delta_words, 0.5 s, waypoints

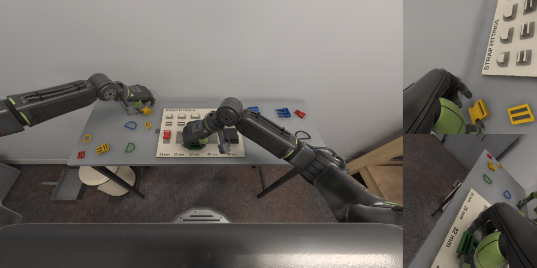R -26 543 289, 0 100 4, -100 0 0, 21, tips 15 22 124, 15 71 125, 6 45 63, -10 42 56, -22 42 51. L -240 531 473, -14 98 14, -71 0 -70, 29, tips 15 -16 124, 15 -76 125, 6 -44 74, -10 -40 66, -21 -39 59. Base. Head 0 57. Camera 569, 0 84 54, 100 0 0

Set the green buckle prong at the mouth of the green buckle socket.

R down 1 away 21 tipaway 0 close 15t501517496i502484496m500500500r500500500l500500500 L right 0 open 1t500500501i500500500m500500500r500500500l500500500
